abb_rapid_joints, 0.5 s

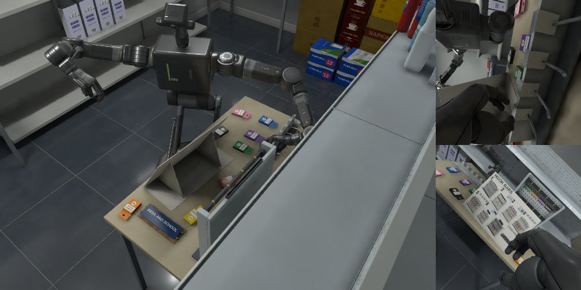R joints 138 72 -106 94 136 -85 -45, 408 -315 346, 2 8 -100, 27 96 8, 30, tips 15 37 124, 21 83 125, 0 83 126, -9 33 67, -19 34 61. L joints 85 81 -101 65 -27 95 13, 384 479 76, 46 -50 -73, 62 77 -14, 24, tips 18 -53 119, 21 -94 125, 4 -89 126, -9 -33 67, -20 -34 60. Torso joints 234. Base. Camera 1526 402 1279, -69 -10 -71, -15 99 0
T_ROB_R: MoveAbsJ [138.3,71.9,-106.4,94.3,136.2,-84.6,-45.2], vmax, fine, tool0;
T_ROB_R: g_MoveTo 30.4;
T_ROB_R: Set_thumb [15.3,37.2,124.3];
T_ROB_R: Set_index [21.2,82.7,125.4];
T_ROB_R: Set_middle [-0.1,82.6,126.0];
T_ROB_R: Set_ring [-8.7,32.6,67.2];
T_ROB_R: Set_little [-19.3,34.2,60.6];
T_ROB_L: MoveAbsJ [85.3,81.4,-101.0,64.7,-26.7,95.3,13.5], vmax, fine, tool0;
T_ROB_L: g_MoveTo 23.7;
T_ROB_L: Set_thumb [17.9,-53.0,119.0];
T_ROB_L: Set_index [20.7,-94.1,125.2];
T_ROB_L: Set_middle [4.0,-89.3,125.8];
T_ROB_L: Set_ring [-9.2,-32.5,67.1];
T_ROB_L: Set_little [-19.9,-34.0,60.1];
Set_torso [234.1];
Set_base [0.0,0.0,0.0];

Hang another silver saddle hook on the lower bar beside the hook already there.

T_ROB_R: Set_thumb [15.1,37.7,124.4];
T_ROB_R: Set_index [21.9,82.6,125.4];
T_ROB_R: Set_middle [-0.1,82.7,126.1];
T_ROB_R: Set_ring [-8.9,32.3,67.9];
T_ROB_R: Set_little [-18.6,34.3,60.4];
T_ROB_L: MoveAbsJ [82.3,79.8,-101.9,62.9,-25.4,94.0,10.5], vmax, fine, tool0;
T_ROB_L: g_MoveTo 23.4;
T_ROB_L: Set_thumb [17.6,-53.1,118.3];
T_ROB_L: Set_index [21.1,-94.2,125.2];
T_ROB_L: Set_ring [-9.3,-32.4,66.9];
T_ROB_L: Set_little [-19.4,-34.0,60.2];
Set_base [0.0,0.1,0.0];
